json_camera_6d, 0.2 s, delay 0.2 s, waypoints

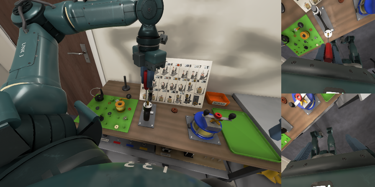R 296 93 147, 0 77 64, 80 39 -46, 110. L 23 -43 368, 0 76 65, 59 52 -62, 23. Base. Head 37 40. Camera 483, 0 -77 -64
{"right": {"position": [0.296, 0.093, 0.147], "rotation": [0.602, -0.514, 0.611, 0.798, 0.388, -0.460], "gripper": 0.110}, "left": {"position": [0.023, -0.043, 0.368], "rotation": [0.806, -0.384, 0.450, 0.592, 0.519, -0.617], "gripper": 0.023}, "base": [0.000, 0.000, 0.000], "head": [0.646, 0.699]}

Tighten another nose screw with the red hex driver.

{"right": {"position": [0.296, 0.093, 0.147], "rotation": [0.602, -0.513, 0.612, 0.799, 0.388, -0.461], "gripper": 0.110}, "left": {"position": [0.024, -0.043, 0.370], "rotation": [0.987, -0.107, 0.120, 0.161, 0.635, -0.755], "gripper": 0.000}, "base": [0.000, 0.000, 0.000], "head": [0.643, 0.700]}
